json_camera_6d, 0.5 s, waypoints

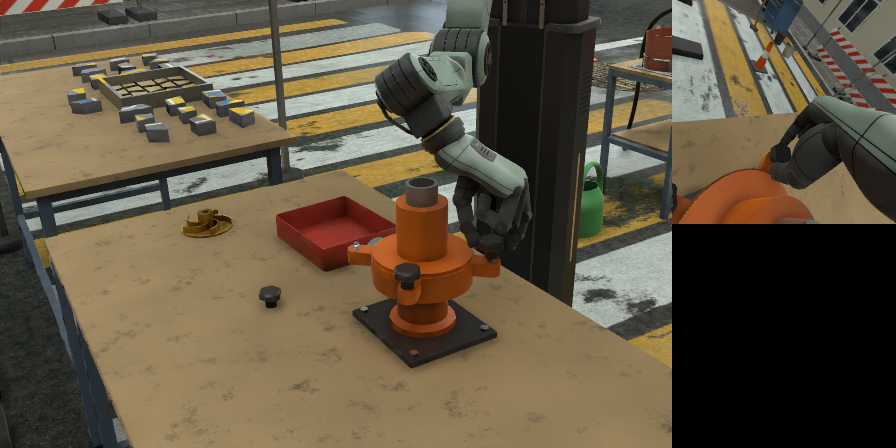R 231 21 1129, 5 91 40, 94 10 -33, 19, tips 20 29 148, 20 82 150, 8 53 76, -13 50 68. Base. Camera 1440, -5 -91 -41
{"arm": {"position": [0.231, 0.021, 1.129], "rotation": [0.344, -0.392, 0.853, 0.938, 0.096, -0.334], "gripper": 0.019, "thumb": [0.020, 0.029, 0.148], "index": [0.020, 0.082, 0.150], "middle": [0.008, 0.053, 0.076], "ring": [-0.013, 0.050, 0.068]}, "base": [0.000, 0.000, 0.000]}

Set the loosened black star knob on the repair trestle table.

{"arm": {"position": [0.231, 0.019, 1.128], "rotation": [-0.209, -0.389, 0.897, 0.977, -0.128, 0.171], "gripper": 0.004, "thumb": [0.021, 0.048, 0.144], "index": [0.023, 0.064, 0.145], "middle": [0.008, 0.053, 0.076], "ring": [-0.013, 0.050, 0.068]}, "base": [0.000, 0.000, 0.000]}
